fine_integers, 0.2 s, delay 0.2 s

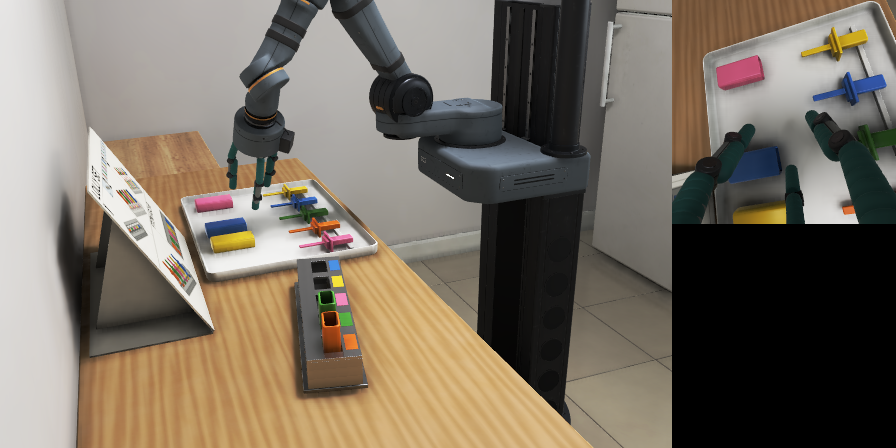R 529 -105 87, 6 -47 -88, -88 -44 17, 72. Base. Camera 771 1317 568, -27 -89 -37, -95 30 -4
52901,-10491,8686,23437,-13906,4266,7153,0,0,0

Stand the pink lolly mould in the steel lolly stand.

54316,-17831,7514,23276,-17621,2546,7152,-1,5,0
